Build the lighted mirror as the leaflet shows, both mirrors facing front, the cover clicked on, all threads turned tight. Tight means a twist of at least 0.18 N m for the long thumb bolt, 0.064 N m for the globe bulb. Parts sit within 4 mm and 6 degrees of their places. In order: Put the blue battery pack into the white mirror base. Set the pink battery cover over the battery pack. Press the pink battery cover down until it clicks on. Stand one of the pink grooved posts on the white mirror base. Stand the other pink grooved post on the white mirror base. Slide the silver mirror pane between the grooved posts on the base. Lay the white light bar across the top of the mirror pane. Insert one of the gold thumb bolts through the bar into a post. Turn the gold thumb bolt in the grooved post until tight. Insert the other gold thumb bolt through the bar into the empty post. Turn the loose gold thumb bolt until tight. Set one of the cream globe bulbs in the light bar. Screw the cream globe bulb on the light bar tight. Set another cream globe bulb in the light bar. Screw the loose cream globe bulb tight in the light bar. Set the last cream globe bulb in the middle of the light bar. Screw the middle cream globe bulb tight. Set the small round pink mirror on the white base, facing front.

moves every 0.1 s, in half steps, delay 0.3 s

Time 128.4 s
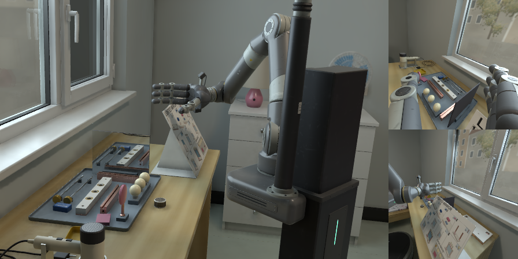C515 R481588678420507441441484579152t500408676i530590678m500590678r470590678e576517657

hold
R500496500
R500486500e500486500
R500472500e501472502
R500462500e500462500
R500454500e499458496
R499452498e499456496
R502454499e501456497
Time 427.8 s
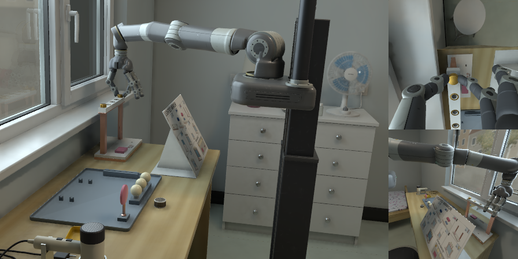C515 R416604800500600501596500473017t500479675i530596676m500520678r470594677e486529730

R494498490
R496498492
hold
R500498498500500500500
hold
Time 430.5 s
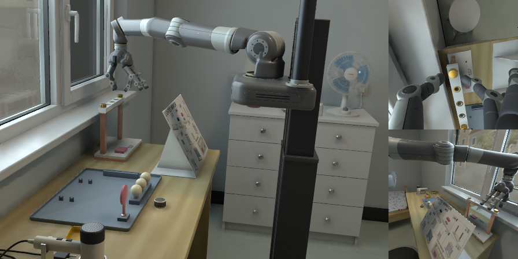C515 R415597799500600500594500465037t500469676i530623658m500529678r470623658e486526730

hold
R500500500
R500502500
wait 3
R502494492502500502500t500495500m500505500
R507490480502500504500
R509486470502500504500
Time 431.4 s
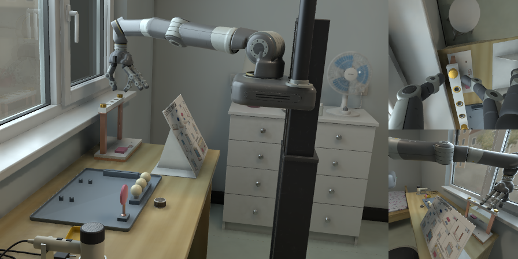C515 R415597799500600500594500465037t500469676i530624657m500529678r470625657e486526730

R512484469504498506500
R516484465503498510500
R516480455503498510500
R519478447505498512500
R521476443505498516500
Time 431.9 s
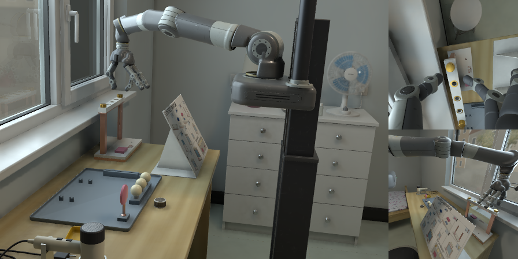C515 R417594793494600502594506466046t500464676i530624657m500534678r470625657e478510709

R525476439505498518500e508430412
R527476433507496518500
R530478423509496520500
R532478415509496522500
R537478408509496522500
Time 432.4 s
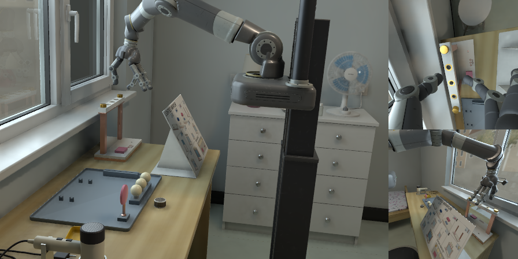C515 R423588777478597507592523469047t500464676i530624657m500534678r470625657e480490685

R537484404507494516500
R537488402505494510500
R535492402504494504500
R533494402500494496500
R531496401499494488500e542482430
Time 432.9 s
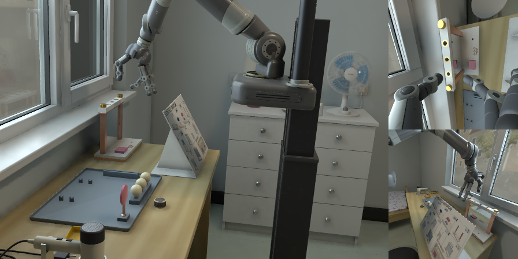C515 R431582753458590513587544476047t500464676i530625657m500534678r470625657e495468663

R529498401497494480500
R529500401495494476500
R529502403493494472500
R529506405492494468500
R527514405490494465500
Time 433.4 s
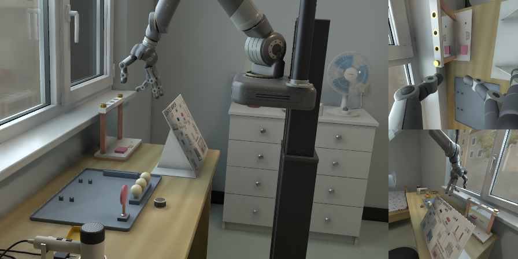C515 R440581725465593511591537482047t500464676i530625657m500534678r470625657e508462644

R525524407492496468500
R527534409491496472500
R526544413493498478500
R526556417497498488500
R526566423498498494500
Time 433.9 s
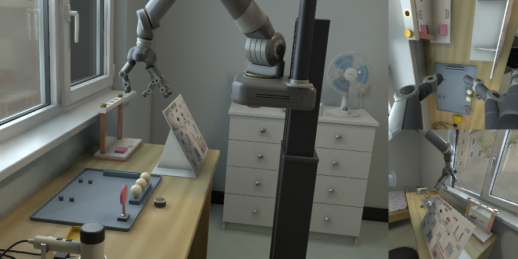C515 R448585698491600503598509485047t500464676i530625657m500534678r470625657e511468630

R524570429
R521576437
R519582443
R519584443
R519584443
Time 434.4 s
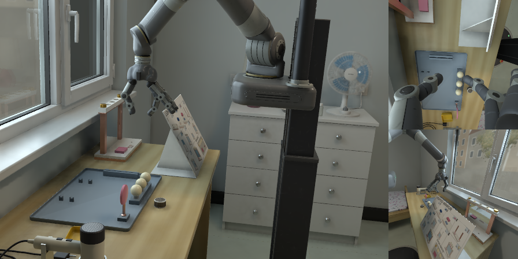C515 R456602676500600501599500486047t500464676i530625657m500534678r470625657e512477618

R519582447
R516574451
R514564459e501546470
R512556467
R509546476
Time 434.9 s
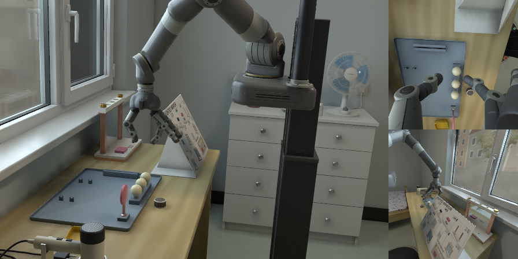C515 R461625661500600501599500486047t500464676i530625657m500534678r470625657e511490608

R505536486
R502524494
hold
hold
hold
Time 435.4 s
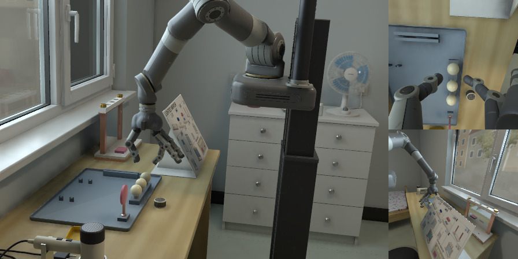C515 R463639654500600501599500486047t500464676i530625657m500534678r470625657e510499604

hold
hold
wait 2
R500514500
R500530500
R500538502498502500500
